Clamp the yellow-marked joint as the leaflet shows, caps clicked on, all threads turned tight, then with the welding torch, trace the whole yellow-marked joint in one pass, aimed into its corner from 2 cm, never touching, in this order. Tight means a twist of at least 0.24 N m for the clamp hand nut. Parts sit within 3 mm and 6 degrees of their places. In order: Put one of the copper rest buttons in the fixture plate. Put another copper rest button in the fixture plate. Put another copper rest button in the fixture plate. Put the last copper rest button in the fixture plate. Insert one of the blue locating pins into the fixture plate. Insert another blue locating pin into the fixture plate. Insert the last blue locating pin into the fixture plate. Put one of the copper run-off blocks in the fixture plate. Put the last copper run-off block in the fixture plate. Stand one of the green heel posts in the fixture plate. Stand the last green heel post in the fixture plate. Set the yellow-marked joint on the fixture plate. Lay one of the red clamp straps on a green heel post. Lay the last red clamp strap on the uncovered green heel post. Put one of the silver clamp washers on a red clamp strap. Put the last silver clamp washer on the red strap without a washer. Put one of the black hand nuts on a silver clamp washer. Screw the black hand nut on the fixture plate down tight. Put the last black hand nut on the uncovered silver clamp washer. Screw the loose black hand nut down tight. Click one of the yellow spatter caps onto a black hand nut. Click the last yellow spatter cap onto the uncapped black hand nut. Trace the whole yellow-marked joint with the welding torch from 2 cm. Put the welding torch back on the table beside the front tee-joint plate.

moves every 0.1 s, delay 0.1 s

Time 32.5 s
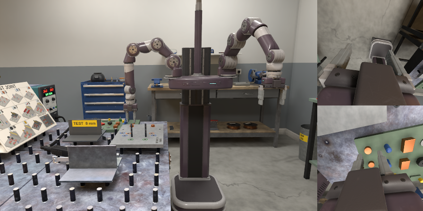C511 R450602628500600500400500502040e459475629 L640550516500600500400500503094e631449569

R502505500
R504511500
R505516499
R505517499
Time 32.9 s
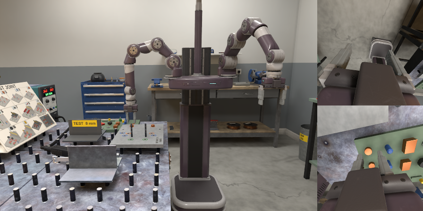C511 R451604628500600500400500502040e459477628 L640550516500600500400500503094e631449569

R504515500
R502511501
R501506501
R501502501
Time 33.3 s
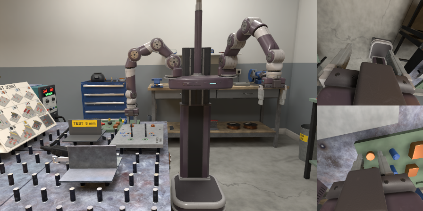C511 R452611627500600500400500502040e460484628 L640550516500600500400500503094e631449569

hold
R500499501500501501472
hold
R501499500500500500500
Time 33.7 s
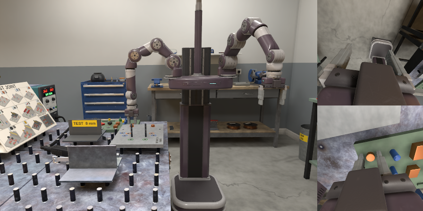C511 R452611627500600500400500503023e461485628 L640550516500600500400500503094e631449569

hold
R500498501
R501492501
R501484501
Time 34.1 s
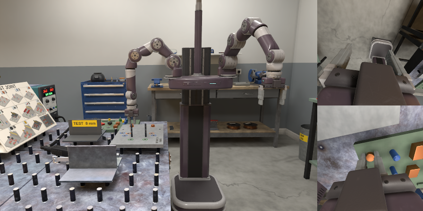C511 R452611627500600500400500503023e461484628 L640550516500600500400500503094e631449569

R502479499
R505478495
R509477487
R514476478
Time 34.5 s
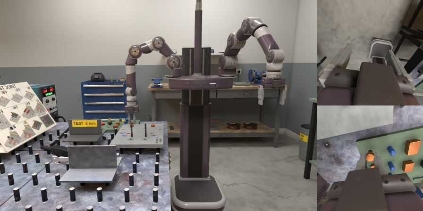C511 R452604626499600500400499503023e462477627 L640550516500600500400500503094e631449569

R519475468
R524477461
R527484456
R528492454
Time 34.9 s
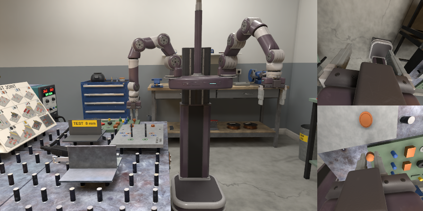C511 R459594614499600501400499503023e470467616 L640550516500600500400500503094e631449569

R529497453
R529500453498500499500
R529501453
R529501453
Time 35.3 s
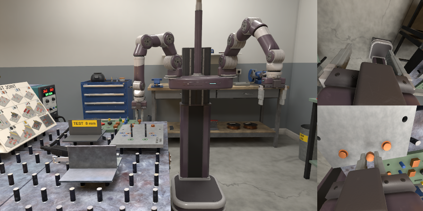C511 R470592594499600501400499503023e479465600 L640550516500600500400500503094e631449569

R529501453
R529501453
R528501456
R526501460
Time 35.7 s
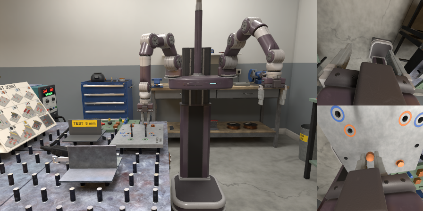C511 R481592575499600501400499503023e488465584 L640550516500600500400500503094e631449569

R521501469
R515500479
R508500490
hold
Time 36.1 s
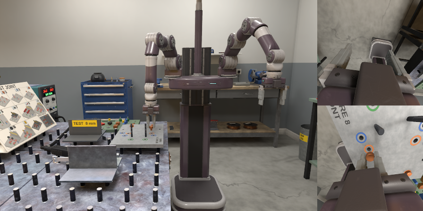C511 R489592561499600501400499503023e495466573 L640550516500600500400500503094e631449570

hold
hold
R500499500
hold
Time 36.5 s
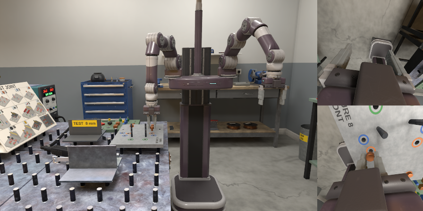C511 R489592560499600500400499503023e496466572 L640550516500600500400500503094e631449570

R500499500
hold
R499499500
hold
R500499501
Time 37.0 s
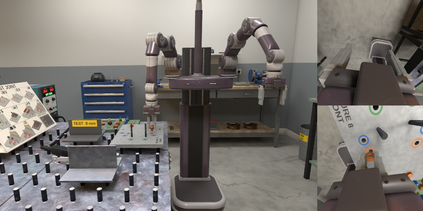C511 R489592560499600500400499503023e496466572 L640550516500600500400500503094e631449570

hold
R500500501
R500502502
R499504502500500499500
R499504502
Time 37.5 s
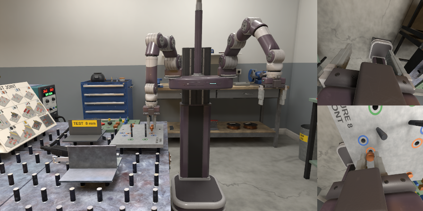C511 R489593560500600500400500503023e496467572 L640550516500600500400500503094e631449570

R499504502
R500504502
R500504502
R501504501
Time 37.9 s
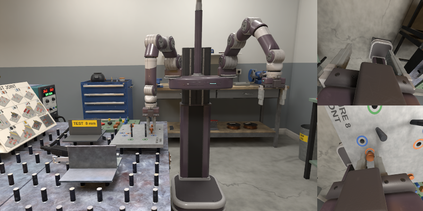C511 R489595560500600500400500503023e494469572 L640550516500600500400500503094e631449570

R500504501
R500504501
R500504501
R500505501
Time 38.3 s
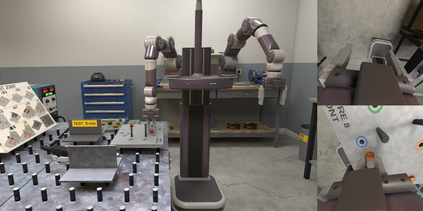C511 R489597560500600500400500503023e494471571 L640550516500600500400500503094e631449570

R500505501
R500504500
R500503500
hold
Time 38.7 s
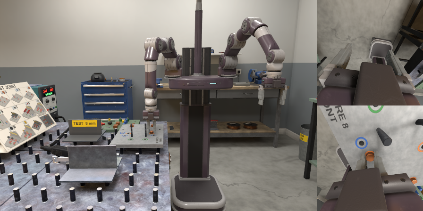C511 R489600560500600501400500503023e494473571 L640550516500600500400500503094e631449570

hold
hold
R500500501500500500513
hold
hold
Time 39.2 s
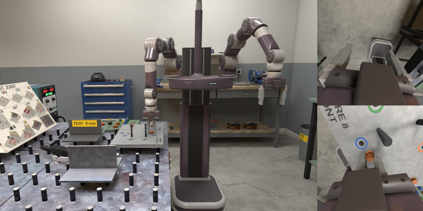C511 R489600560500600500400500503028e494473570 L640550516500600500400500503094e631449569

hold
R500494501
R500485501
R498482506
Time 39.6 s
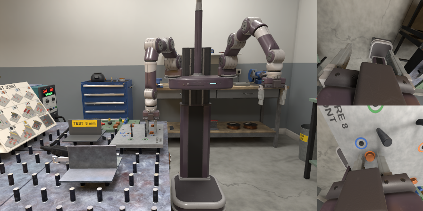C511 R489599560500600500400500503036e494473571 L640550516500600500400500503094e631449570

R494486516
R488493527
R482498537e483498528 Le500500499
R479501546500500500503e483502540 Le500499499
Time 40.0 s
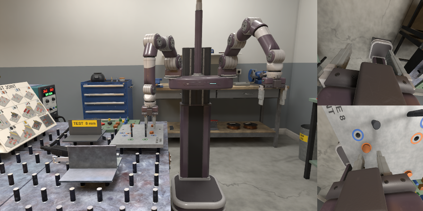C511 R486594566500600500400500503036e491467575 L640550516500600500400500503094e631449570

R477502551e483503547 Le500499499
R476502553e483503548 Le500499499
R476502553e484504549 Le500499499
R475501552e487504551 Le500499499
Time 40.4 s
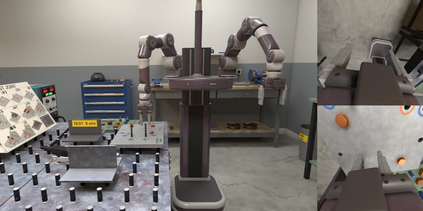C511 R477595586500600500400500503039e483468592 L640550516500600500400500503094e631448569

R474501553e490504551 Le500499499
R474501553
R474502553
R474504553
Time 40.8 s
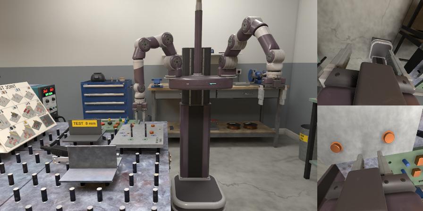C511 R468596607500600500400500503039e474469610 L640550516500600500400500503094e631448569

R472506553
R473507552
R475507550502500501500
R479505544
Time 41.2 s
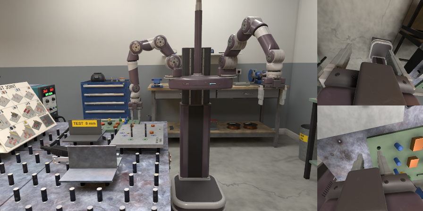C511 R458599628501600498400501503039e463472629 L640550516500600500400500503094e631448569

R483503533
R489502521
Re512504504 Le499503503
Re514503498
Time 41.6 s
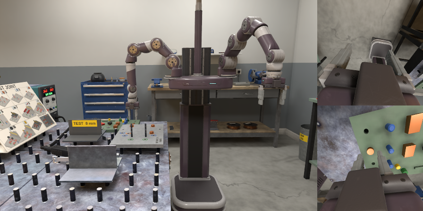C511 R452601642500600499400501503039e459474641 L640550517500600500400500503094e631448569

Re514502497
Re513502497
R500499501
hold
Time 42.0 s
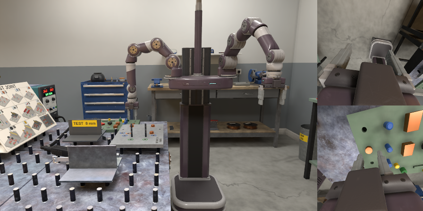C511 R451601642500600500400500503039e460475641 L640550516500600500400500503094e631449569

R501503501
R502508500
R503514499
R503517499
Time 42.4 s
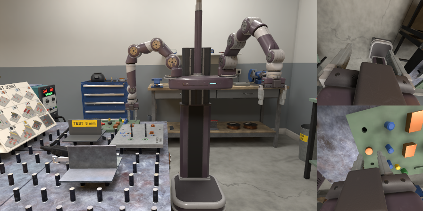C511 R451604642500600500400500503039e460476641 L640550516500600500400500503094e631449569

R503517499
R502514500
R501510501
R500504501
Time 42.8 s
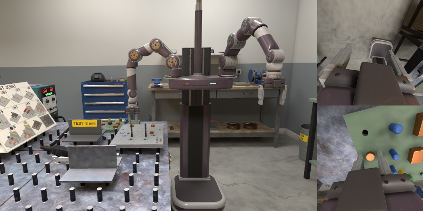C511 R452611642500600500400500503039e461483641 L640550516500600500400500503094e631449569

hold
hold
R501499500500500500473
hold
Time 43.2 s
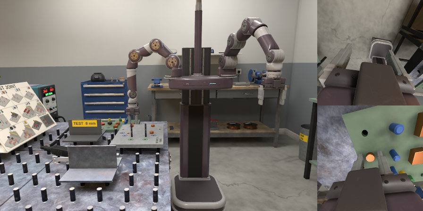C511 R452611642500600500400500503036e461485641 L640550516500600500400500503094e631449569

hold
hold
R500495501
R500487501
R501481499
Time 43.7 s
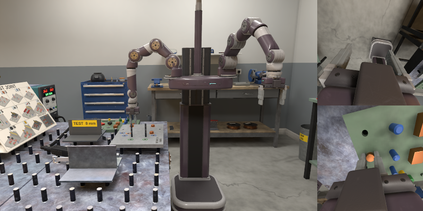C511 R452610642500600500400500503023e461484641 L640550516500600500400500503094e631449569

R502479495
R502480486
R501481474
R501482463
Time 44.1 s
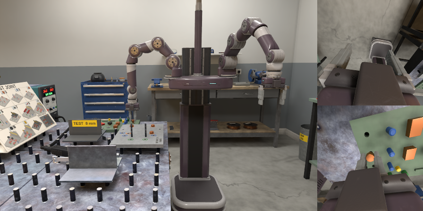C511 R452602638500600500400500503023e461476638 L640550517500600500400500503094e631449569

R502481454
R504481449
R504481447
R505484447e493483453 Le500501500
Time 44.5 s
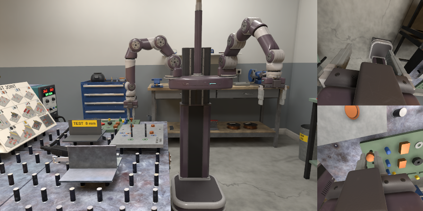C511 R452594619500600501400500503023e463468623 L640550516501600500400501503094e631449569

R505487446
R505492446
R505497445
R505502444498500500500
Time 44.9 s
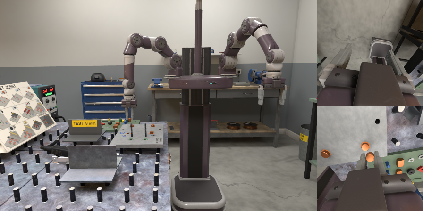C511 R452589596500600501400500503023e464463604 L640550516501600500400501503094e631449569

R504504443
R503505445
R502505447
R502505455
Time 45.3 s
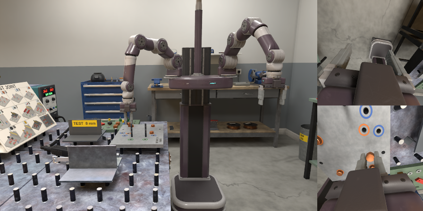C511 R453591573500600501400500503023e470466589 L640550516500600500400500503094e631449570

R502503466
R501501480
R500500492
hold
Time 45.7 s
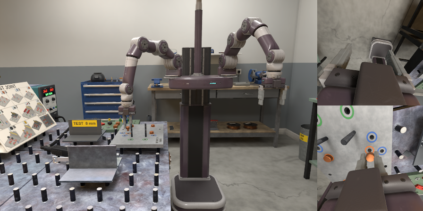C511 R454593561500600500400500503023e473471581 L640550516500600500400500503094e631449570

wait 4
R501499501
hold
hold
R501500501
